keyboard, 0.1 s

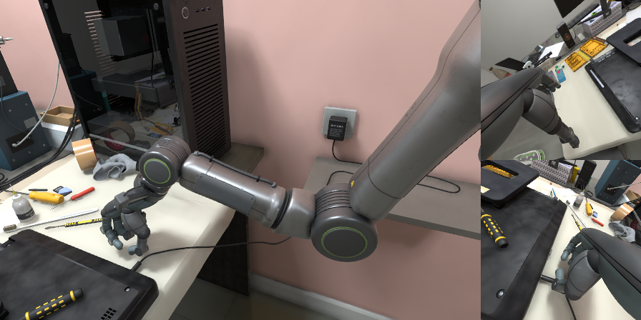R -259 493 439, -4 97 -25, -88 9 47, 10, tips 21 36 128, 21 76 130, 7 51 88, -12 48 78, -25 47 70. L -500 256 -183, 0 100 0, 94 0 -33, 114, tips 18 13 147, 25 -124 148, 5 -124 149, -15 -125 145, -33 -123 122. Camera 522, -2 52 85, 100 3 0

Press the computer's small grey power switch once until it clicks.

R> a5 r1 w4 k1 q1 l1
